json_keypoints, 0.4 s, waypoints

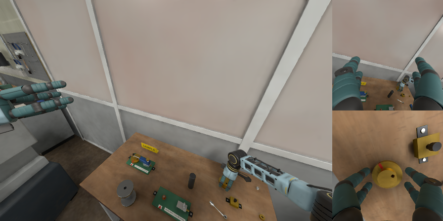R 487 -390 27, 0 0 -100, -72 69 0, 73, tips 19 -44 131, 19 45 131, -19 46 131, -19 -43 131. L 429 257 620, 74 -67 -7, -59 -70 40, 112, tips 19 66 131, 19 -66 131, -19 -66 131, -19 66 131. Base. Camera 144 -5 737, 86 -5 -50, -6 -100 0
{"right": {"points": [487.2, -390.2, 147.2, 520.6, -422.1, 27.2, 453.8, -358.1, 27.2], "thumb": [18.6, -44.1, 131.0], "index": [18.6, 44.6, 130.9], "middle": [-18.6, 46.3, 131.2], "ring": [-18.6, -43.4, 130.8]}, "left": {"points": [339.9, 337.5, 628.7, 389.6, 211.2, 646.7, 467.6, 303.0, 593.4], "thumb": [18.6, 66.1, 131.0], "index": [18.6, -66.2, 131.0], "middle": [-18.6, -66.2, 131.0], "ring": [-18.6, 66.2, 131.0]}, "base": [0.0, 0.0, 0.000]}

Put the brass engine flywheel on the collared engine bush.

{"right": {"points": [487.2, -390.4, 135.5, 515.1, -417.1, 15.4, 459.1, -363.3, 15.5], "thumb": [18.6, -36.1, 131.0], "index": [18.6, 36.9, 130.9], "middle": [-18.6, 38.7, 131.2], "ring": [-18.6, -35.2, 130.8]}, "left": {"points": [339.6, 337.4, 628.7, 389.3, 211.1, 646.7, 467.3, 302.9, 593.6]}}
